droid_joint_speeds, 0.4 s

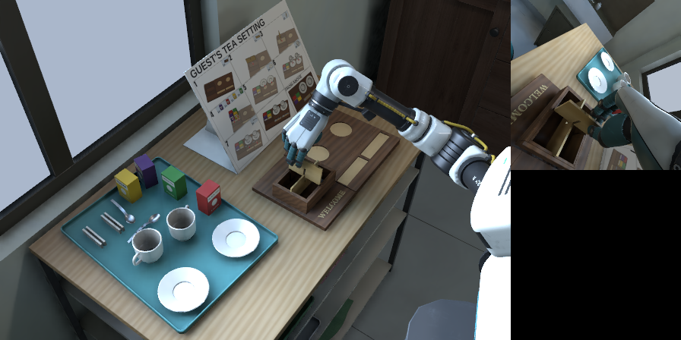R joints 39 62 97 95 -91 -62, 515 -425 109, 21 -4 -98, 29 96 3, 0, tips 15 40 124, 24 54 125, 6 54 125, -10 43 56, -22 42 51. Torso joints 178. Base. Camera 293 491 1061, 24 -65 -72, -94 -33 -1

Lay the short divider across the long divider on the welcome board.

[-0.03, 0.00, -0.02, 0.02, 0.01, -0.01, 1.00, 0.000, 0.000, 0.000, 0.000, 0.000, 0.000, 0.000, 0.000, 0.000, 0.000, 0.000, 0.000, 0.000, 0.000, 0.000, 0.000, 0.000, 0.000, 0.000]
